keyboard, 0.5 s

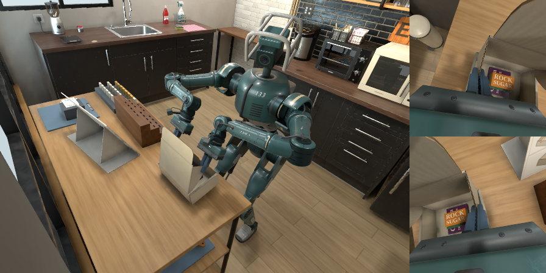R -99 699 879, -40 86 -32, -60 2 80, 2. L 40 698 712, -34 88 -35, -69 2 72, 2. Base. Camera 875, 4 60 80, 100 -7 0

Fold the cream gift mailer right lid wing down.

R> d24 f29 w15 k12 e3 j14 x2 L> d21 f30 w17 k12 q1 j15 x2
